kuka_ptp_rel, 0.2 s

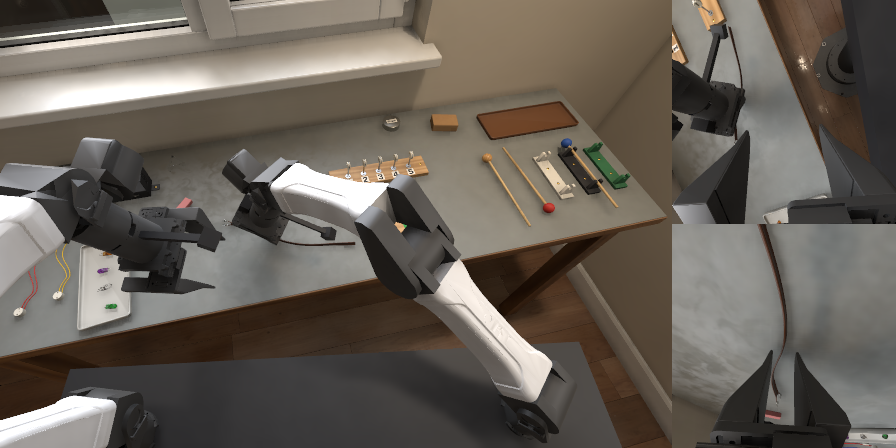R joints 48 61 54 42 88 -20, 438 110 19, 23 32 -92, -92 38 -10, 24. L joints 9 -17 121 64 74 91, 284 174 210, 15 -30 -94, -97 14 -20, 75. Camera 23 -4 712, 54 -3 -84, -5 -100 0

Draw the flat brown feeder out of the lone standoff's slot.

R: PTP_REL {A1 0.00, A2 0.35, A3 -0.52, A4 0.38, A5 0.00, A6 -0.12}
